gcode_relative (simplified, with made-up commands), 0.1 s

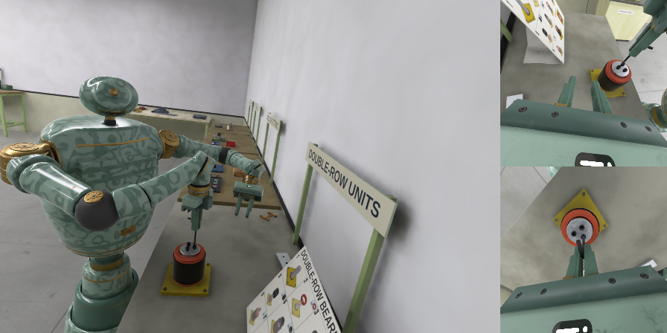R 421 58 215, -1 1 -100, -19 98 1, 5. L 490 229 223, 29 -77 -58, -94 -35 -1, 30. Base. Camera 912 -508 667, -47 83 -29, 84 52 13

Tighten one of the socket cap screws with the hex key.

T1 G91 G1 X-0.2 Y0.8 Z-0.2 A0.3 B-0.3 C11.6 S0.2
